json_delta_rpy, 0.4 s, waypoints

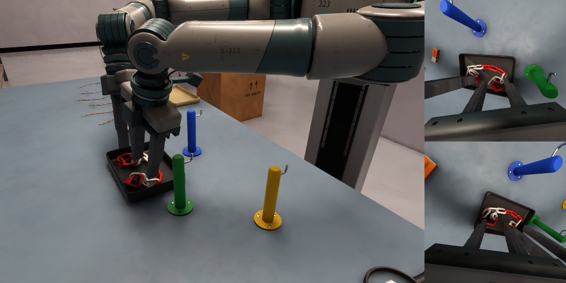R 709 -198 61, 17 30 -94, -6 95 29, 49. L 728 -102 60, 0 -28 -96, 1 96 -28, 49. Camera 975 355 386, -62 -63 -48, -72 69 2

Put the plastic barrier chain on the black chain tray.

{"right": {"position": {"x": -16.0, "y": -38.5, "z": 80.5}, "rotation": {"roll": 0.0, "pitch": 0.1, "yaw": 0.0}, "grip": 0.59}, "left": {"position": {"x": -2.7, "y": 22.7, "z": 81.2}, "rotation": {"roll": 0.0, "pitch": 0.1, "yaw": 0.0}, "grip": 0.58}}
